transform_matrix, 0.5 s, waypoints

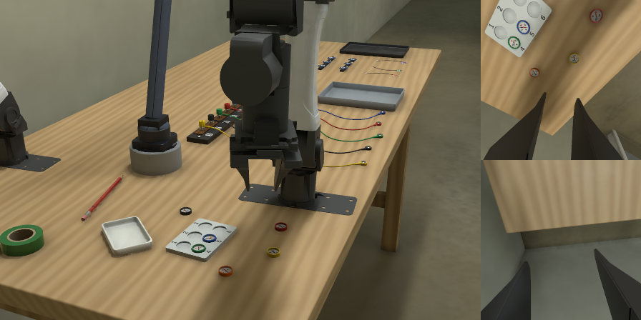R 398 -294 922, 4 3 -100, -2 100 3, 75. L 266 295 924, 6 0 -100, -32 95 -2, 34. Camera 951 496 1264, -87 -29 -39, -31 95 -1
right matrix: -0.999 -0.020 0.041 0.398 -0.019 0.999 0.029 -0.294 -0.041 0.028 -0.999 0.922; gripper: 0.075
left matrix: -0.945 -0.322 0.058 0.266 -0.322 0.947 -0.003 0.295 -0.054 -0.022 -0.998 0.924; gripper: 0.034

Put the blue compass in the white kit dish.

left matrix: -0.759 -0.649 0.052 0.242 -0.650 0.760 -0.008 0.214 -0.034 -0.040 -0.999 0.859; gripper: 0.029
